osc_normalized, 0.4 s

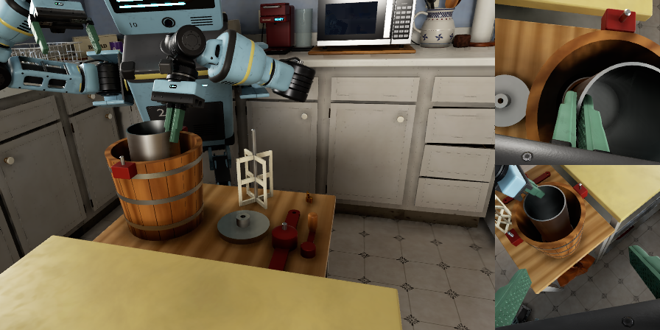R 439 -220 414, 55 33 -77, 63 -77 11, 110. L 605 7 227, 38 -24 -89, -51 -86 2, 5. Base. Camera 1367 116 477, -91 7 -40, 10 99 -5

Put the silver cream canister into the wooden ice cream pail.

[0.000, 0.000, 0.000, 0.000, 0.000, 0.000, -1.00, 0.000, 0.005, -0.295, 0.002, 0.015, 0.001, 1.00, 0.000, 0.000, 0.000]
